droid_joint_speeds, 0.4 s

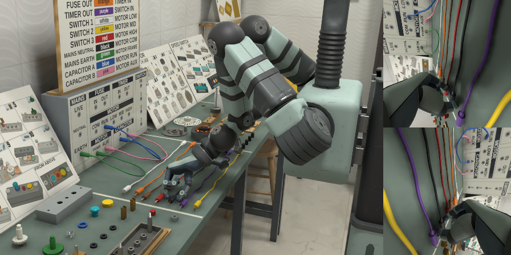R joints 136 -16 43 139 70 8 35, 382 -179 11, 0 -59 -81, 100 0 0, 11, tips 13 23 104, 13 56 105, 6 37 62, -8 34 55. L joints 136 -13 39 141 69 13 34, 387 202 11, 1 59 -81, -100 0 -1, 10, tips 12 -23 104, 13 -56 105, 5 -37 62, -8 -34 55. Torso joints 659. Base. Camera -43 1190 566, 34 -88 -32, -93 -37 3

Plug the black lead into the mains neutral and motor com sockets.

[0.00, 0.00, 0.00, -0.01, 0.00, 0.00, -0.01, 0.97, 0.002, 0.018, -0.005, 0.003, -0.019, -0.005, 0.000, -0.001, -0.004, 0.000, 0.000, -0.004, -0.01, 0.00, -0.01, -0.01, 0.00, 0.01, -0.01, 0.88, 0.000, 0.000, 0.000, 0.000, 0.000, 0.000, 0.000, 0.000, 0.000, 0.000, 0.000, 0.000, -0.001, 0.000, 0.000, 0.000]
